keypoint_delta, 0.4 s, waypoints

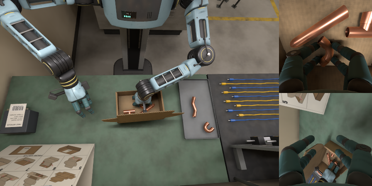R -189 598 123, 23 84 -50, -35 55 76, 46, tips 19 -31 131, 19 32 131, -19 31 131, -19 -31 131. L 62 774 200, 0 100 0, -100 0 -9, 23, tips 19 20 131, 19 -19 131, -19 -19 131, -19 19 131. Base. Camera 795, 6 95 31, 100 -6 0

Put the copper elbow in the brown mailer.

R500500500502498497498502503t500500500i500500500m500500500r500500500 L502500499514500502484500499t500492497i500512495m500513495r500488496 B500500500
